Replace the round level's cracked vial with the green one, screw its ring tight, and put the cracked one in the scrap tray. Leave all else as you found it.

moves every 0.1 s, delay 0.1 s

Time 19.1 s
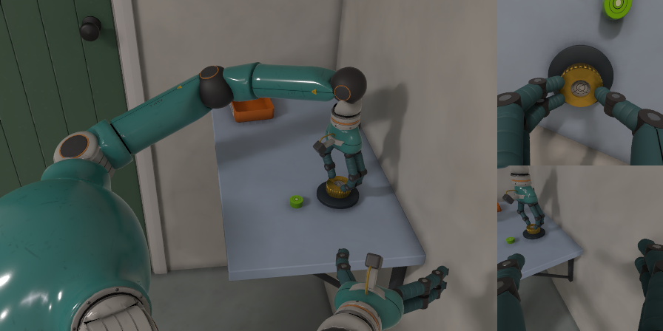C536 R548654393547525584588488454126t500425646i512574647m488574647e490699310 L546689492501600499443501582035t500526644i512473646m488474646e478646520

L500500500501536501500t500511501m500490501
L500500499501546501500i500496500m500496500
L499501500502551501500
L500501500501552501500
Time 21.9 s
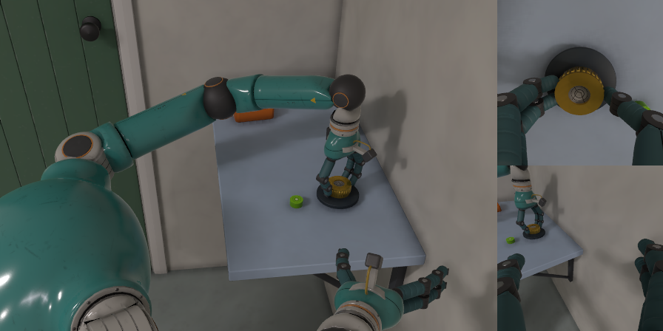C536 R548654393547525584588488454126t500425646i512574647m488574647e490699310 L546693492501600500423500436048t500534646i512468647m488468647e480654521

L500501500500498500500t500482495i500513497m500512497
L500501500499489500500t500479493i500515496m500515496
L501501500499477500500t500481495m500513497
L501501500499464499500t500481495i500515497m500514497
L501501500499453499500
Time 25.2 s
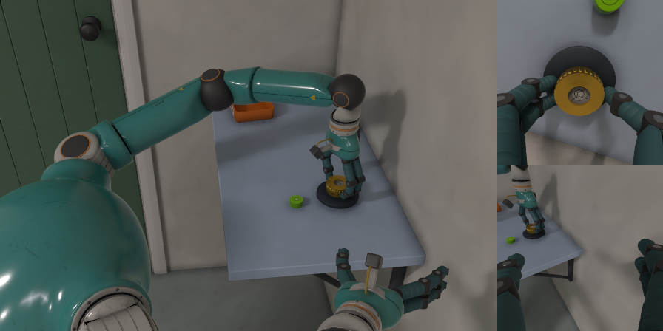C536 R548654393547525584588488454126t500425646i512574647m488574647e490699310 L546693493500600499455501589050t500534645i512466646m488467646e478649521

L500500500501551501500i500499500
L501500500502552501500
L501500499501552501500i500499500
L500500499501552501500
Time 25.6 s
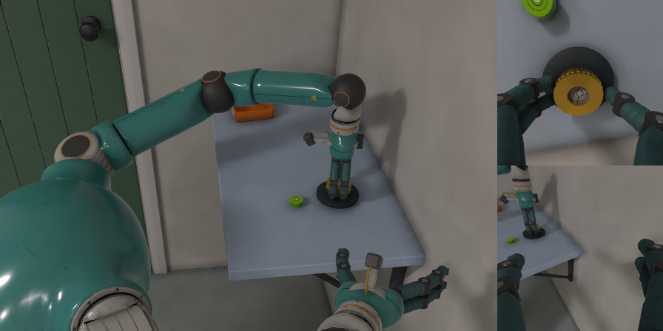C536 R548654393547525584588488454126t500425646i512574647m488574647e490699310 L546692493500600500526500597055t500537645i512465646m488465646e479650521

L500500500501552501500m500499500
L501500500501552501500
L501500499501552501500
L500500499501552501500
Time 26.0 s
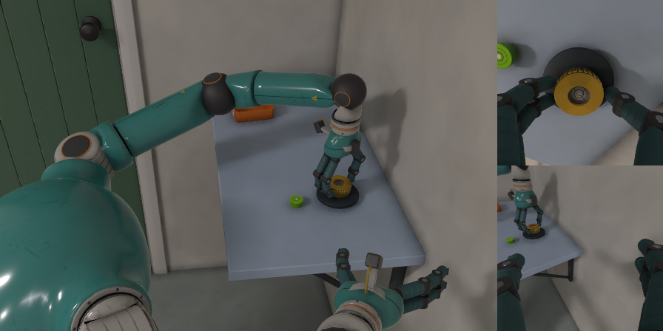C536 R548654393547525584588488454126t500425646i512574647m488574647e490699310 L546692492500600500586500551056t500537645i512464646m488464646e479651521

L499500499501552500500
L500500500501552500500
L500500500501552501500
L500500499502551501500
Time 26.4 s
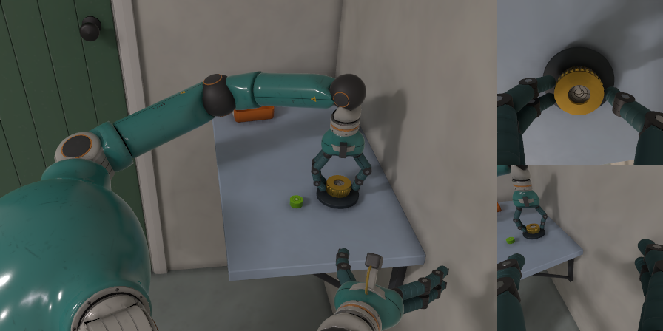C536 R548654393547525584588488454126t500425646i512574647m488574647e490699310 L546692492501600499597499476056t500537645i512464646m488464646e479652521

L500500499501551501500
L500500500501552501500i500499501
L500500500501552501500
L499500500501552501500
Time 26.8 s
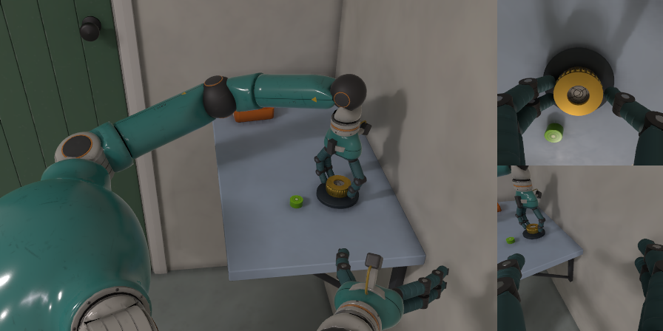C536 R548654393547525584588488454126t500425646i512574647m488574647e490699310 L546692492500600499553499415056t500537645i512464646m488464646e480653521

L499500500501552501500
L500500500501552501500
L500500500501552501500
L500500500501550501500t500496500i500504500m500504501
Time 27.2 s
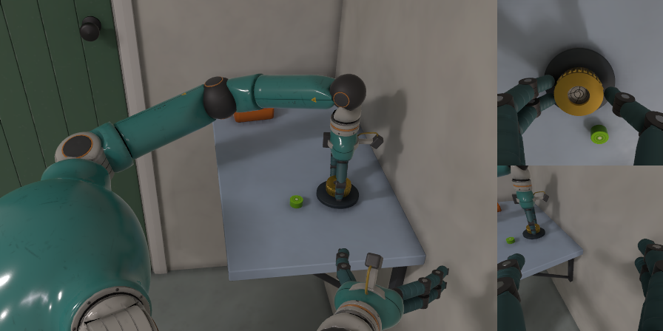C536 R548654393547525584588488454126t500425646i512574647m488574647e490699310 L546692492500600499479500402057t500537645i512463647m488464646e480653521

L499500501501542500500t500495500i500505500
L500500500501530500500t500495500i500505500m500505500
L500500500501516500500t500495500i500505500m500505500
Lt500496499i500503499m500503499
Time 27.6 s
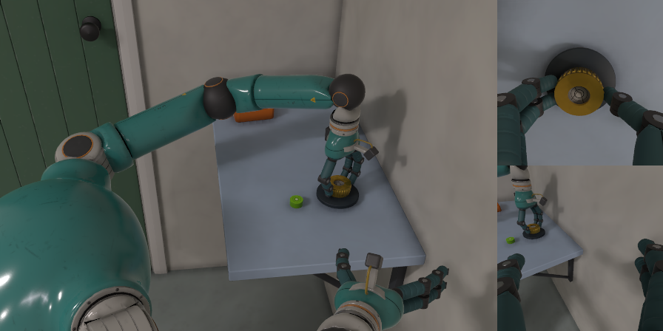C536 R548654393547525584588488454126t500425646i512574647m488574647e490699310 L546692492501600500426500432049t500534646i512467647m488467647e480654521

L500500501500501500500t500488497i500509498m500510498
Lt500480494i500514496m500516496
Lt500480494i500514496
L500500500500498500500t500480494i500514497m500516496
